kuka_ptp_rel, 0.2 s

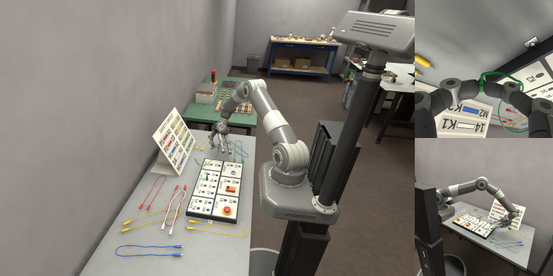R joints 64 60 -1 71 -132 -77 -8, 421 -506 940, 26 38 -89, -67 73 12, 4, tips 0 -18 158, 30 126 155, 0 10 161, -30 126 155. Torso joints 874. Base. Camera 303 886 1844, 10 -85 -51, -99 -13 2

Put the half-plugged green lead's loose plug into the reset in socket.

PTP_REL {A1 -3.75, A2 -5.26, A3 -3.74, A4 7.59, A5 -1.57, A6 8.02, A7 3.11}
GRIP(0.0)
